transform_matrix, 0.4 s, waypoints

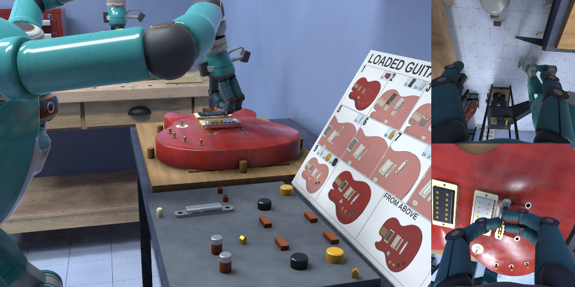R 566 -55 943, 21 5 -98, 28 -96 1, 1, tips 0 -11 130, 12 6 130, -12 8 131. L 341 418 1026, 1 0 -100, 0 -100 0, 126, tips 0 75 145, 12 -74 147, -12 -74 147. Base. Camera 287 -1158 1209, 21 93 -29, 98 -22 0
right matrix: 0.937 0.278 0.212 0.566 0.274 -0.961 0.047 -0.055 0.216 0.014 -0.976 0.943; gripper: 0.001; thumb: 0.000 -0.011 0.130; index: 0.012 0.006 0.130; middle: -0.012 0.008 0.131
left matrix: 1.000 -0.001 0.005 0.341 -0.001 -1.000 0.002 0.418 0.005 -0.002 -1.000 1.026; gripper: 0.126; thumb: 0.000 0.075 0.145; index: 0.012 -0.074 0.147; middle: -0.012 -0.074 0.147
base: 0.000 0.000 0.000

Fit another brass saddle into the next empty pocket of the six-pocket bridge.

right matrix: 0.936 0.280 0.213 0.566 0.275 -0.960 0.053 -0.054 0.219 0.009 -0.976 0.936; gripper: 0.000; thumb: 0.000 -0.009 0.129; middle: -0.012 0.006 0.130
left matrix: 1.000 0.000 0.005 0.341 0.000 -1.000 0.002 0.417 0.005 -0.002 -1.000 1.026
